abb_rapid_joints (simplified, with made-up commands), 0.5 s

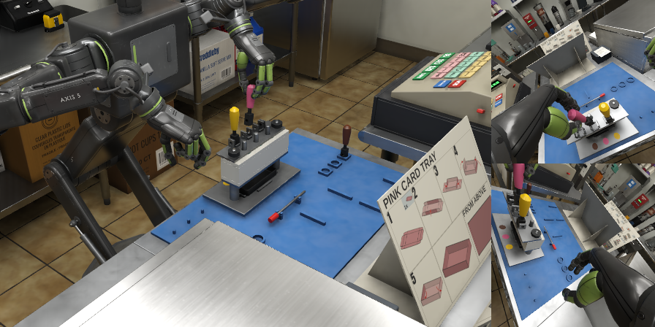R joints 106 74 -89 120 94 -66 14, 429 -251 220, 0 1 -100, 83 56 0, 37, tips 15 21 124, 24 73 125, 6 73 126, -10 40 66, -22 39 59. L joints 113 31 -84 125 76 -87 98, 402 22 270, 4 -18 -98, -100 1 -5, 15, tips 14 -31 124, 24 -61 125, 6 -61 125, -10 -43 56, -22 -42 50. Torso joints 381. Base. Camera 1179 -1021 908, -51 67 -55, 79 61 0
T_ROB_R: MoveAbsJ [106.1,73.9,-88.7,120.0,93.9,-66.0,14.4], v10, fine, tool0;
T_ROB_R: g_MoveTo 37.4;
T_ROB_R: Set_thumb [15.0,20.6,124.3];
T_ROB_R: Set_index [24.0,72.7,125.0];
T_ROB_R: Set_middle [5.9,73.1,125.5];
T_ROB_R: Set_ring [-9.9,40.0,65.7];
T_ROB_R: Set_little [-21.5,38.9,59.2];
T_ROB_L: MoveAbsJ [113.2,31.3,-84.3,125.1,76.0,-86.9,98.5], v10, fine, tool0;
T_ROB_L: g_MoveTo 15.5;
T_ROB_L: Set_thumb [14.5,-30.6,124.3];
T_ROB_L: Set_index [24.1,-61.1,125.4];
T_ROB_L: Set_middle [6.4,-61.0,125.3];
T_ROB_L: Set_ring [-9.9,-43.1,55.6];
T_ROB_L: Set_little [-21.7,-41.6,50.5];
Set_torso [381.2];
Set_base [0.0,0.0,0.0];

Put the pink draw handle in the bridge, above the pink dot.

T_ROB_R: g_MoveTo 37.2;
T_ROB_R: Set_thumb [14.8,19.9,124.3];
T_ROB_R: Set_index [24.3,73.3,125.0];
T_ROB_R: Set_middle [5.8,73.8,125.5];
T_ROB_R: Set_ring [-10.0,40.0,65.7];
T_ROB_R: Set_little [-21.3,38.8,59.2];
T_ROB_L: MoveAbsJ [112.0,31.1,-84.9,125.8,74.7,-86.3,99.5], v20, fine, tool0;
T_ROB_L: g_MoveTo 0.5;
T_ROB_L: Set_thumb [15.8,-44.0,120.6];
T_ROB_L: Set_index [22.6,-54.0,123.5];
T_ROB_L: Set_middle [6.0,-55.2,122.3];
T_ROB_L: Set_ring [-10.4,-42.7,55.6];
T_ROB_L: Set_little [-21.0,-40.8,51.2];
